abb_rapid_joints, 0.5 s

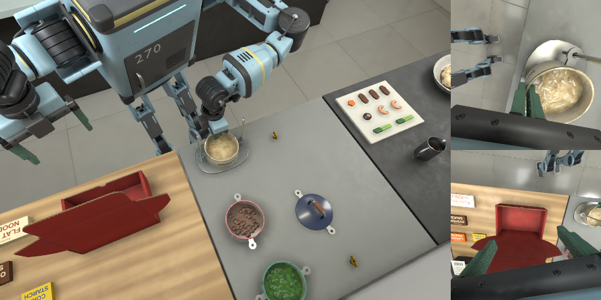R joints 146 79 -90 123 -62 115 -130, 310 -379 340, 0 0 -100, 0 100 0, 110. L joints 100 11 -97 106 79 -84 -12, 372 -21 51, 1 -1 -100, 96 -29 1, 5. Torso joints 467. Base. Camera 753 -312 817, -36 32 -88, 67 74 -1
T_ROB_R: MoveAbsJ [145.6,78.9,-90.0,123.0,-62.3,115.2,-129.6], vmax, fine, tool0;
T_ROB_R: g_MoveTo 110.0;
T_ROB_L: MoveAbsJ [100.4,11.2,-96.7,105.6,79.4,-83.7,-11.6], vmax, fine, tool0;
T_ROB_L: g_MoveTo 4.7;
Set_torso [467.1];
Set_base [0.0,0.0,0.0];

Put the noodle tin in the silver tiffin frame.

T_ROB_L: MoveAbsJ [100.2,11.3,-96.7,105.2,79.8,-83.7,-12.0], vmax, fine, tool0;
T_ROB_L: g_MoveTo 22.4;
